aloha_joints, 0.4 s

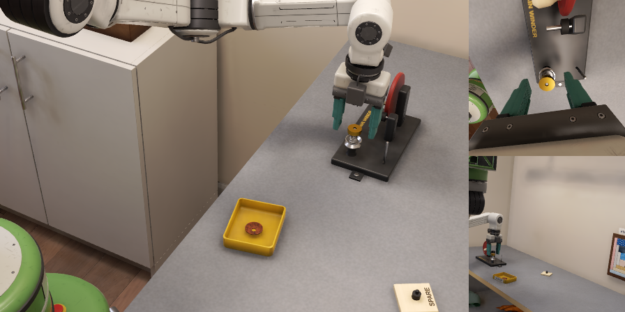R joints 97 -61 -106 80 -58 -99 101, 737 348 84, 0 0 -100, 100 -1 0, 60. Torso joints 465. Base. Camera 945 -782 914, -29 72 -63, 92 38 1
[1.701, -1.071, -1.857, 1.388, -1.017, -1.731, 1.757, 0.64, 0.465, 0.000, 0.000, 0.000]

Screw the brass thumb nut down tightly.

[1.683, -1.150, -1.901, 1.494, -1.106, -1.839, 1.686, 0.64, 0.465, 0.000, 0.000, 0.000]
